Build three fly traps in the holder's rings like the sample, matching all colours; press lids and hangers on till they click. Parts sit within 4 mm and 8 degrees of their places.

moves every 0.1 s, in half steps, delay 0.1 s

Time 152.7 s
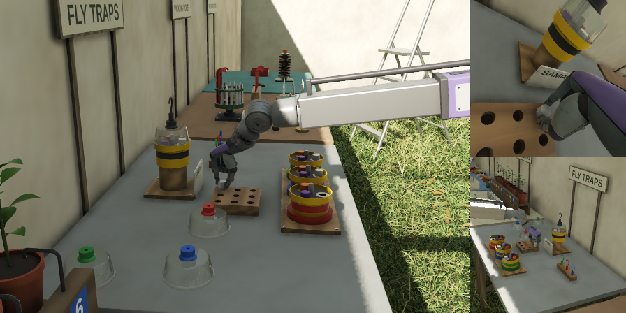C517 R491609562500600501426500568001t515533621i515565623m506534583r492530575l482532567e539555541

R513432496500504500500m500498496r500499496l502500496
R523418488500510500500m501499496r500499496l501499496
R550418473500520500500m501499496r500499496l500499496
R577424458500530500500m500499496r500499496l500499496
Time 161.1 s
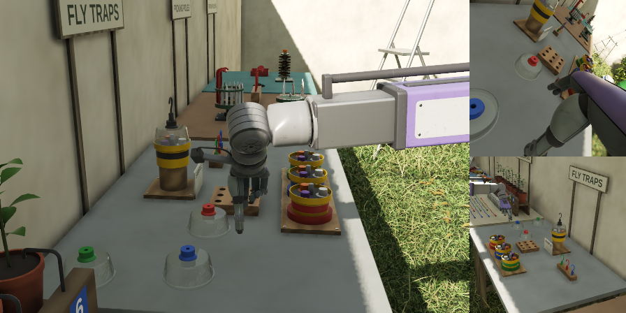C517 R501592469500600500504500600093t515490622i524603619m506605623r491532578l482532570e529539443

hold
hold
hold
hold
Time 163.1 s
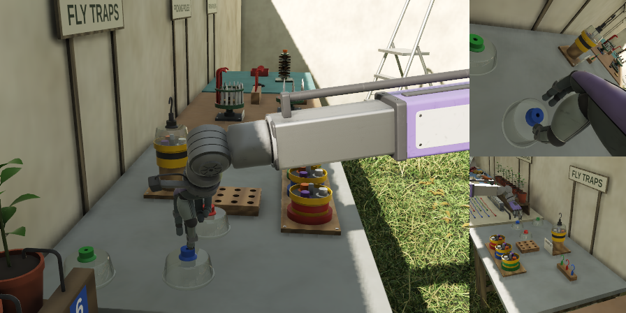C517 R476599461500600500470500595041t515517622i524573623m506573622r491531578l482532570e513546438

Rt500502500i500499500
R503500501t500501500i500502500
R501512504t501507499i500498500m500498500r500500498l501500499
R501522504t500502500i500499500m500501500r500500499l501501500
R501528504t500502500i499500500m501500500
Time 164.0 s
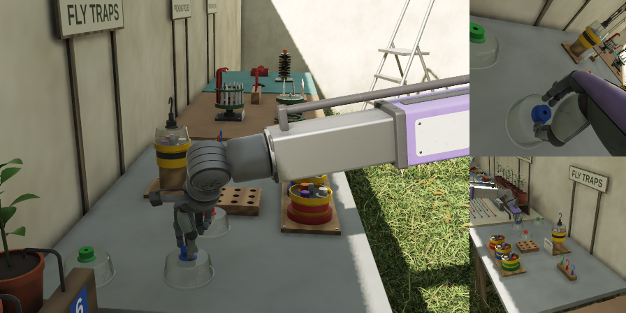C517 R476607462500600500470500595038t515521622i524574623m506574623r491531578l482532570e513553439

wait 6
Rt500502500i500499500m500498500
Rt500505500i500496500m500495500
hold
Rt500504500i500496500m500495500
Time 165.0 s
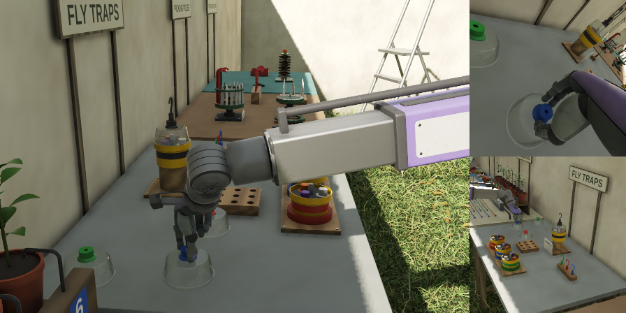C517 R476607462500600500470500595030t515525622i524571623m506570623r491531578l482532571e513553439

Rt500504500i500496500m500495500
Ri500496500m500495500
Rt500504500i500496500m500495500
Rt500499500i500496500m501500500
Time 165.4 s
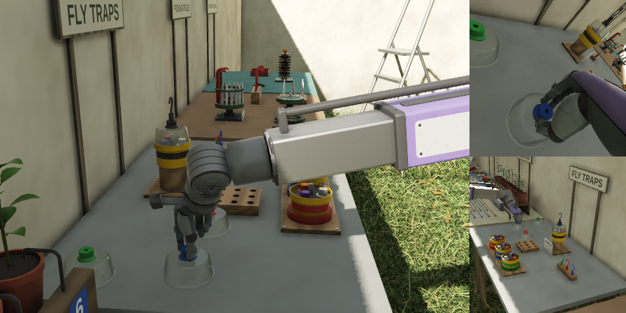C517 R476607462500600500470500595023t515528622i524566623m506565623r491531578l482532571e513553439

Ri500496500m500501500
Ri500496500
Rt500502500i500499500m500498500
Rt500510497i499497499m500495498r500499498l501500499
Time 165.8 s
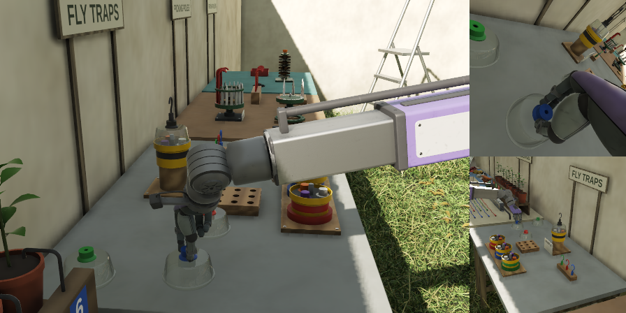C517 R476607462500600500470500595023t515526622i524563623m506566623r491531578l482532571e513553439

Rt501513497i499496499m500494498r500499496l502499496
hold
R503492503t501512497i499494499m500494498r500499496l502499496
R510474512t501514495i499493498m499492497r500499496l502499496
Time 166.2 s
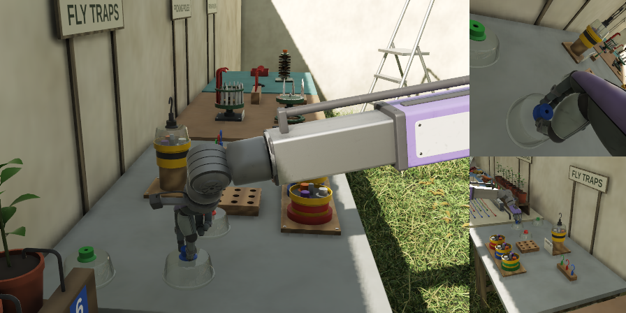C517 R476607462500600500470500595020t515529622i524563623m506565623r492530575l483531566e513553439

R521456527t501515495i499492498r500499496l501499496
R540444552t502517495i499491498m499490497r500499496l501499496
R556442577i499490498r500499496l501500497
R568446596t502519493i498489497m500489496r500499496l501500497
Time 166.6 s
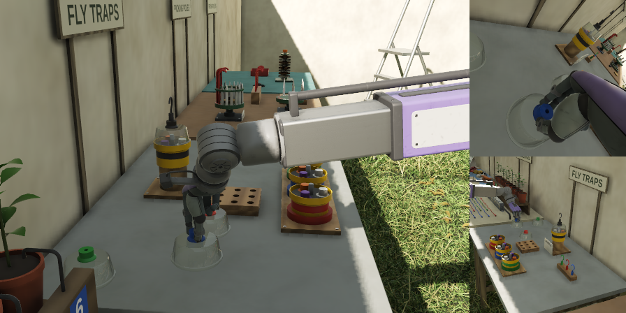C517 R483597471500600500470500595019t516529622i524563623m506564623r492529571l484530561e520544447

R576452606t502522492i498488497m500488495r500499496
R580458611i498489497r500499496l500500498
R582462612r500500496l500501499
R580466611l500501499
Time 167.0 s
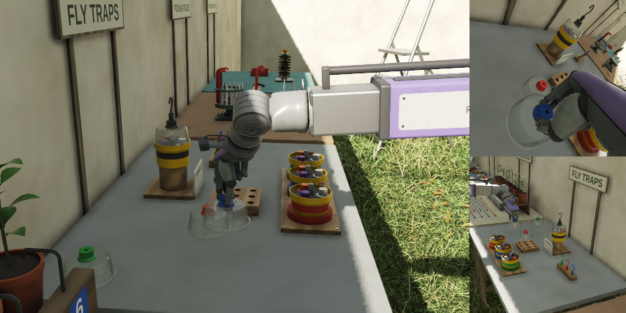C517 R499589493500600499470501595018t515529622i524562623m506564623r492528567l484530558e536537465

R580470611r500500497l500501499
R580472611
R582474610
R582478612
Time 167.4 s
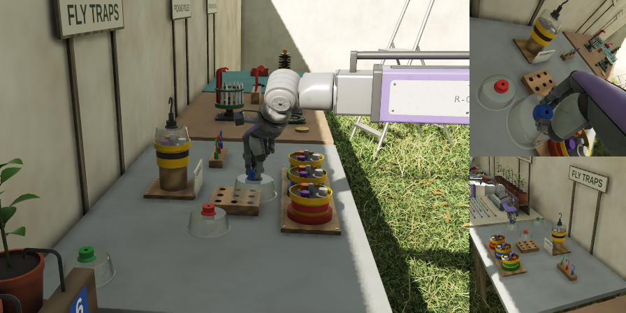C517 R514583515500600499470501595018t515529622i524562623m506564623r492528565l483531557e550532482

R583480614r500501498
R580482613497500499500
R580484613495502497500
R580486613492502496500
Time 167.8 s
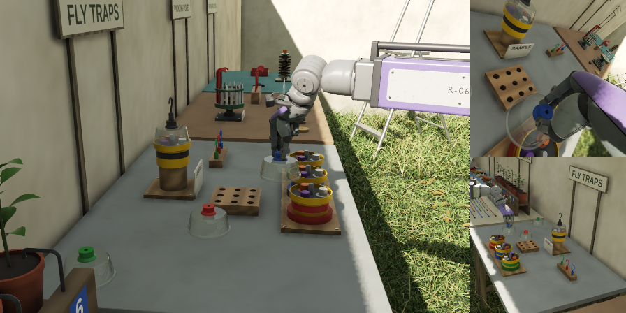C517 R531580538500600497470503595018t515529622i524562623m506564623r492529564l483531556e564529501

R580488613492500496500
R574494607492500496500
R565500591492500496500
R547510567492500496500
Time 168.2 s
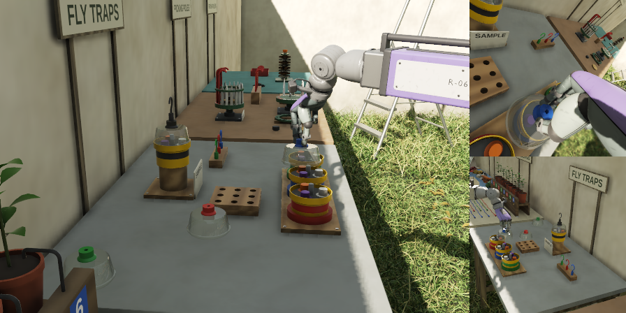C517 R544578557502600491470509595018t515529622i524562623m506564623r492529564l483531556e572527517

R527514540492500496500
R512510517
hold
hold
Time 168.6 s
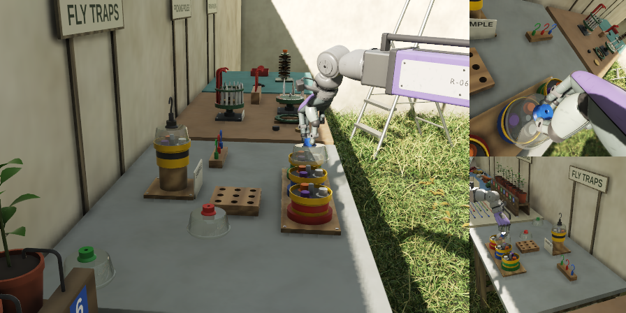C517 R550581564504599487470514594018t515529622i524562623m506564623r492529564l483531556e576527528

hold
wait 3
R499500498
hold
hold
